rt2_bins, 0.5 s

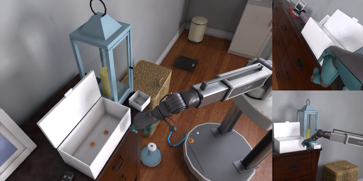R 790 104 44, 18 -4 -98, 96 -20 18, 7, tips 17 29 104, 18 67 105, 7 36 86, -8 31 78, -18 32 70. Camera 948 560 844, -20 -65 -73, -95 30 0

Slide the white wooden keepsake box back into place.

0 186 176 115 134 147 127 235 128 128 128 128 128 128 128 128 128 128 128 128 128 128 128
